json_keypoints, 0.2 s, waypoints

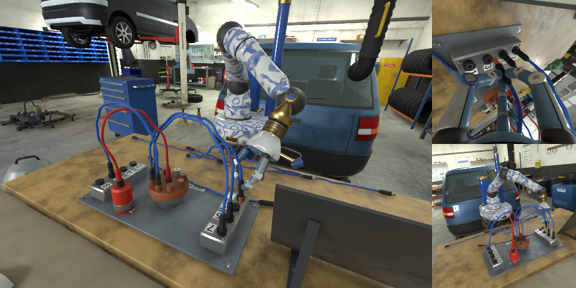R 623 213 137, 53 -29 -80, 67 -44 60, 8, tips 0 -11 144, 12 4 144, -12 3 145. Base. Camera 1044 318 432, -84 -37 -39, -42 91 3
{"arm": {"points": [560.2, 247.9, 233.0, 613.8, 219.6, 128.5, 632.9, 207.2, 145.5], "thumb": [0.0, -11.5, 144.1], "index": [11.9, 3.8, 144.1], "middle": [-12.3, 3.3, 144.7]}, "base": [0.0, 0.0, 0.000]}

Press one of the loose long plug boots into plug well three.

{"arm": {"points": [559.8, 248.0, 232.4, 616.4, 217.9, 130.4, 629.8, 209.2, 142.4], "thumb": [0.0, -3.8, 140.2], "index": [0.7, -2.6, 138.0], "middle": [2.2, -2.6, 135.9]}}
